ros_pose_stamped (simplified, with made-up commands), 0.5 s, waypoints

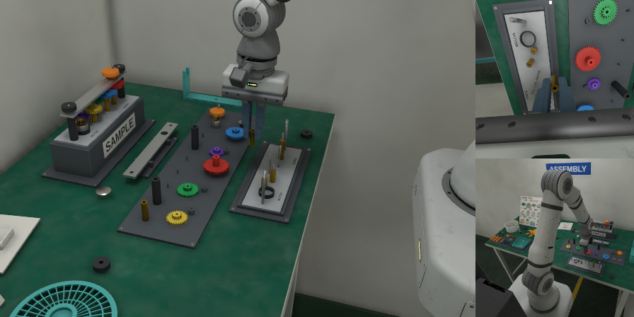R 471 -100 100, 0 0 -100, 100 -3 0, 11. Base. Camera 307 709 568, 19 -82 -54, -97 -25 3
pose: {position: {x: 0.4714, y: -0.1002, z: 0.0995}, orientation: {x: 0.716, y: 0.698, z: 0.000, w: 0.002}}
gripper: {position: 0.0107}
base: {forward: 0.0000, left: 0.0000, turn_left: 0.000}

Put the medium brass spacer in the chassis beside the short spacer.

pose: {position: {x: 0.4362, y: -0.1094, z: 0.0888}, orientation: {x: 0.717, y: 0.698, z: -0.002, w: 0.001}}
gripper: {position: 0.0000}
